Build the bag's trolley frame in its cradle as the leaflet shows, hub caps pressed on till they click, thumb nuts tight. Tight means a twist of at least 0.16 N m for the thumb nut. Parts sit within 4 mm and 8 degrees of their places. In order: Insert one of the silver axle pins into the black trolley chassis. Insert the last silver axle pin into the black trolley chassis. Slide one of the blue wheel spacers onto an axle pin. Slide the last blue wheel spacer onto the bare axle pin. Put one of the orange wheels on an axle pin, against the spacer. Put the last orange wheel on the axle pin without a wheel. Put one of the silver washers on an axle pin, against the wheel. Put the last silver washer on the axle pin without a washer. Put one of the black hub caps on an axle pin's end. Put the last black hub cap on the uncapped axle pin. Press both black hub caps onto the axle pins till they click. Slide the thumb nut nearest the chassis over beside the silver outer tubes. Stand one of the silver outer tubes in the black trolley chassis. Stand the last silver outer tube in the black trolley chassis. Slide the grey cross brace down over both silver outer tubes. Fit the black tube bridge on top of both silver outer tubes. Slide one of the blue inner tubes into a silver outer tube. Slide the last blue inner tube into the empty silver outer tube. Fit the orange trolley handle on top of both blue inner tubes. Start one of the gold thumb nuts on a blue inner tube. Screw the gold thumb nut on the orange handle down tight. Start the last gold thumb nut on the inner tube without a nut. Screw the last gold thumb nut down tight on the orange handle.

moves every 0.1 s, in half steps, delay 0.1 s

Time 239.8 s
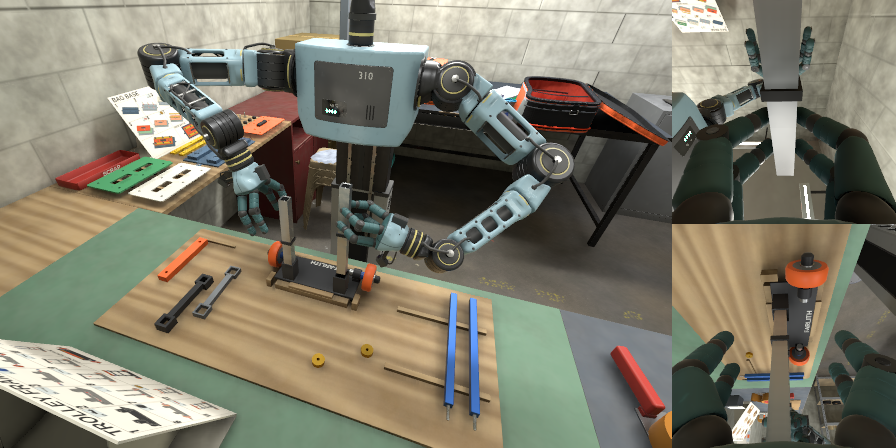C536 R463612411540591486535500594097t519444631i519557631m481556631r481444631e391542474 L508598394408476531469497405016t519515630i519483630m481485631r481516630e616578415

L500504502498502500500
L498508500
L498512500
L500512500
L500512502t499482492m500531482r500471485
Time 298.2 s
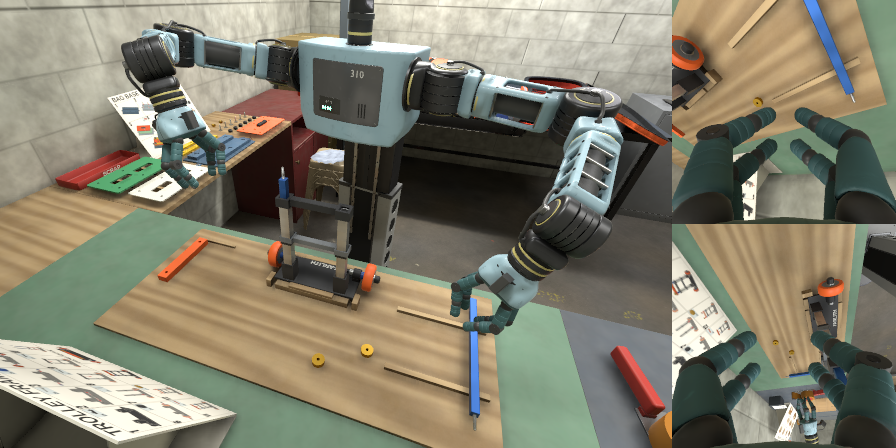C536 R433580400528594482555500584051t519466631i519534631m481534631r481467631e397531484 L562617341466594505561526425019t518518631i519483630m481484630r481516630e617547404

L531590430505434454500e421514427
L527598442499440460500
L521598454498450466500
L514588474496468476500
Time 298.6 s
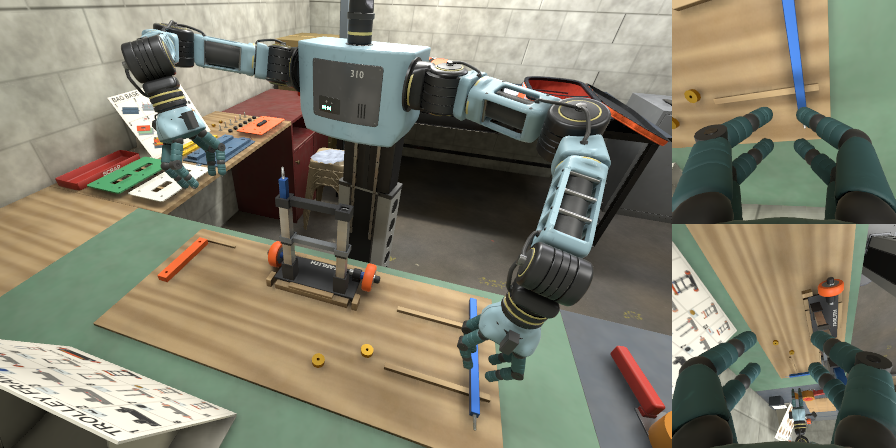C536 R433580399528594482555500584051t519466631i519534631m481534631r481467631e397531484 L568632329490599503589510455022t518519631i519481631m481481631r481518631e605549392

L506570488
L502542498
hold
L500504504498498500500
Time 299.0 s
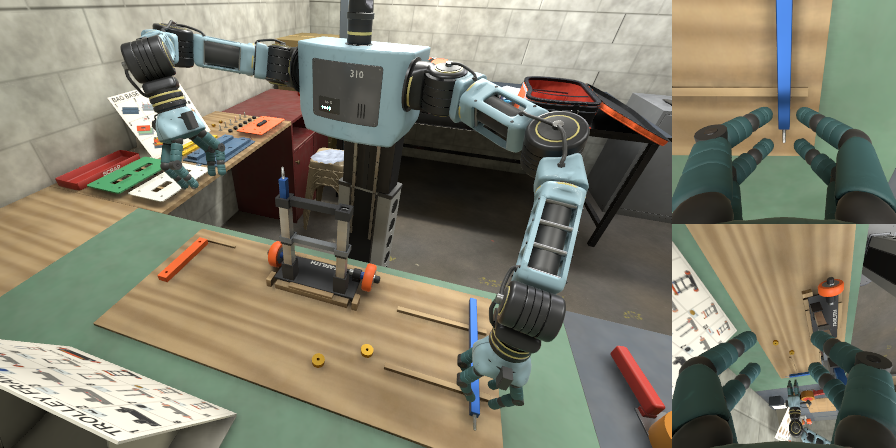C536 R433580399528594482555500584051t519466631i519534631m481534631r481467631e397531484 L570645325500600501595501468022t518519631i519481631m481481631r481519631e597554388

hold
hold
L500498502
L500506502
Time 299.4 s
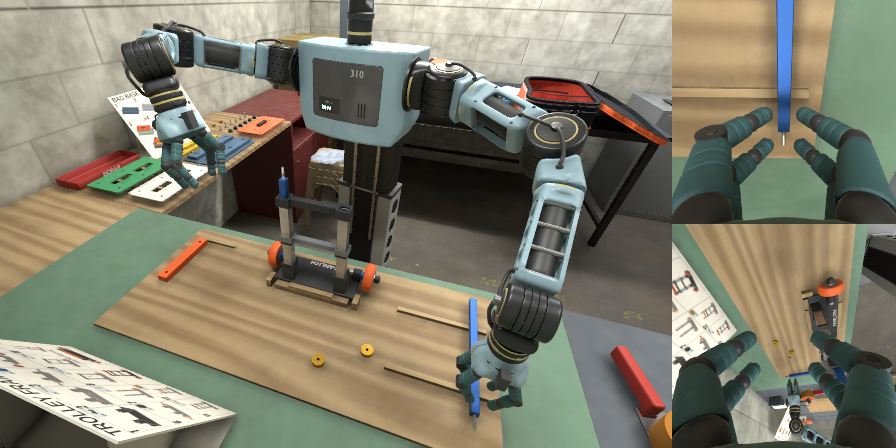C536 R433580400528594482555500584051t519466631i519534631m481534631r481467631e397531484 L570646325500600500595500469022t518519631i519481631m481481631r481519631e597554388

L500518502
L498532502
L498540502
L498540502
